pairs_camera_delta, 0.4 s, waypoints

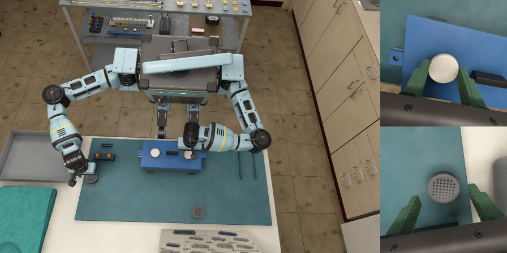R -500 243 1304, -6 49 87, -100 -4 -4, 74. L -8 137 1329, -6 54 84, -100 -6 -4, 43. Base. Camera 1358, 5 -48 -88

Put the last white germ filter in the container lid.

R: position x=+0 y=+0 z=+0 | L: position x=+1 y=-3 z=+16 rotation rx=-5.2 ry=-0.6 rz=-0.6 grip=-3
